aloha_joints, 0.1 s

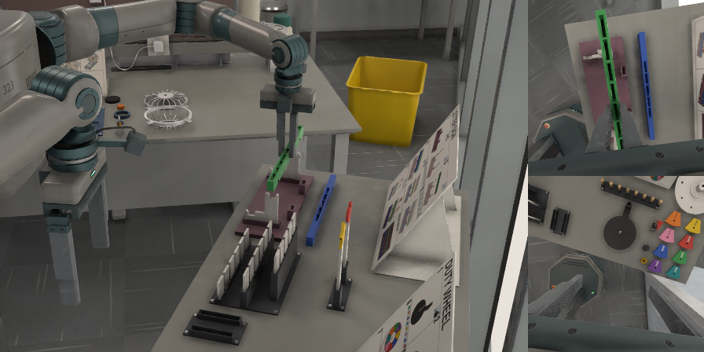R joints 104 79 -80 138 -70 104 -118, 362 -381 334, 0 0 -100, 0 -100 0, 128. L joints 87 58 -93 97 87 -84 -60, 608 403 160, 1 1 -100, 99 -16 1, 15. Torso joints 734. Base. Camera 682 -1197 921, -7 88 -46, 100 9 2
[1.511, 1.021, -1.615, 1.700, 1.514, -1.474, -1.053, 0.12, 1.823, 1.374, -1.398, 2.412, -1.218, 1.808, -2.056, 1.00, 0.734, 0.000, 0.000, 0.000]

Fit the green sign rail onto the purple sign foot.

[1.479, 1.024, -1.621, 1.705, 1.499, -1.447, -1.050, 0.00, 1.822, 1.374, -1.398, 2.412, -1.219, 1.808, -2.057, 1.00, 0.734, 0.000, 0.000, 0.000]
